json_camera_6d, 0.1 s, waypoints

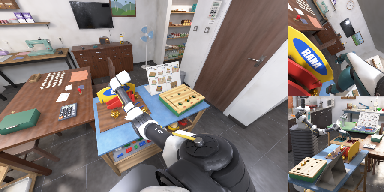R -168 -114 821, 12 38 92, -51 -77 39, 85, tips 15 -4 124, 24 94 126, 6 98 125, -10 40 67, -21 39 60. Base. Head -40 41. Camera 1497, 1 -75 -66
{"arm": {"position": [-0.168, -0.114, 0.821], "rotation": [-0.852, 0.514, -0.098, -0.508, -0.769, 0.387], "gripper": 0.085, "thumb": [0.015, -0.004, 0.124], "index": [0.024, 0.094, 0.126], "middle": [0.006, 0.098, 0.125], "ring": [-0.010, 0.040, 0.067], "little": [-0.021, 0.039, 0.060]}, "base": [0.000, 0.000, 0.000], "head": [-0.701, 0.710]}

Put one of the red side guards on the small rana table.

{"arm": {"position": [-0.192, -0.038, 0.826], "rotation": [-0.871, 0.474, -0.128, -0.471, -0.732, 0.491], "gripper": 0.051, "thumb": [0.015, 0.014, 0.124], "index": [0.024, 0.077, 0.125], "middle": [0.006, 0.080, 0.125], "ring": [-0.010, 0.040, 0.066], "little": [-0.021, 0.039, 0.059]}, "base": [0.000, 0.000, 0.001], "head": [-0.697, 0.711]}
